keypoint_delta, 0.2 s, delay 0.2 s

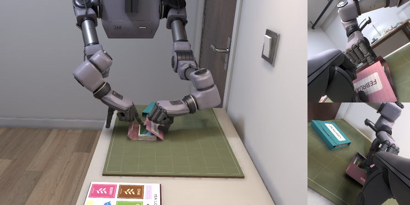R -91 483 916, 8 100 -1, 100 -8 1, 73, tips 15 -12 123, 26 107 124, 5 44 74, -11 40 66, -27 37 59. L 8 476 891, -54 82 -15, 80 57 22, 8, tips 16 -19 108, 22 -42 63, 5 -43 74, -11 -40 66, -27 -38 60. Base. Camera 512, 1 40 92, 100 -3 0

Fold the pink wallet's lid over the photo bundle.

R503507502497498501489503500t500500500i500500499m500500500r500500500l500500500 L507502501508506502500502500t500501500i500500500m500500500r500500500l500500500 B500500500
